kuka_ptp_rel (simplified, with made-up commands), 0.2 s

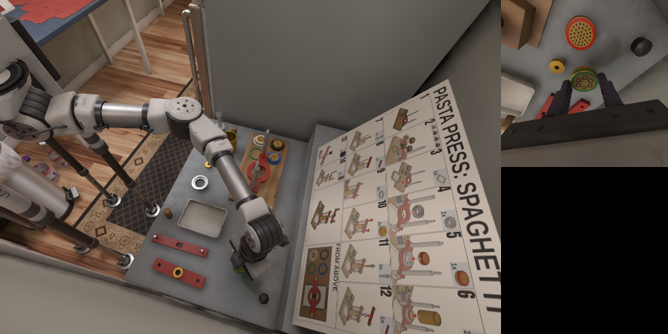R joints -28 85 91 74 83 88 87, 814 -130 59, -15 -15 -98, 74 -68 -1, 45. Torso joints 609. Camera 834 -251 753, -10 54 -84, 96 27 6

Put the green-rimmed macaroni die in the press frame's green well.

PTP_REL {A1 -7.83, A2 1.56, A3 -0.88, A4 9.54, A5 -1.20, A6 1.44, A7 -1.96}
GRIP(29.6)
